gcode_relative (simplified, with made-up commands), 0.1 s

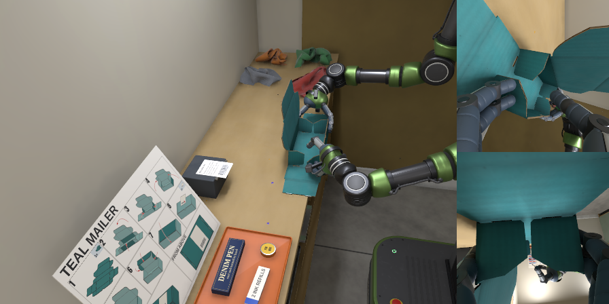R 519 -101 898, -5 84 -54, -100 -5 0, 115, tips 0 -74 145, 12 58 147, -12 58 150. L 497 123 932, 54 -71 -45, 27 -36 89, 45, tips 0 32 146, 12 -31 146, -12 -30 146. Base. Camera 388 1133 1674, 30 -76 -58, -95 -30 -10

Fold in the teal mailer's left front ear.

T1 G91 G1 X0.0 Y0.0 Z0.0 A0.0 B0.0 C0.0 S100.3
T2 G91 G1 X2.4 Y-8.0 Z0.1 A0.2 B-0.2 C-1.1 S44.6
